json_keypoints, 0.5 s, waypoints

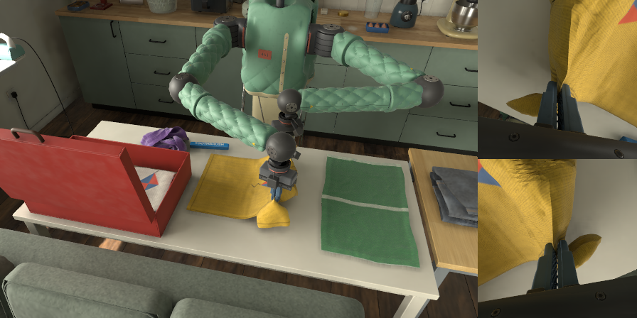R 924 123 904, 0 0 -100, 32 95 0, 4. L 657 122 904, 0 0 -100, 32 -95 0, 4. Base. Camera 1752 171 1739, -76 -16 -64, -21 98 1
{"right": {"points": [923.8, 122.6, 1023.9, 920.3, 111.4, 903.8, 927.8, 134.0, 903.9]}, "left": {"points": [656.8, 121.6, 1024.4, 660.7, 110.3, 904.4, 653.0, 132.9, 904.4]}, "base": [0.0, 0.0, 0.000]}

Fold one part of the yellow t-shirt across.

{"right": {"points": [922.3, 81.5, 1100.9, 919.9, 71.9, 980.9, 925.2, 91.2, 981.0]}, "left": {"points": [659.3, 76.6, 1101.1, 661.2, 66.6, 981.1, 655.9, 85.9, 981.1]}, "base": [0.0, 0.1, 0.000]}
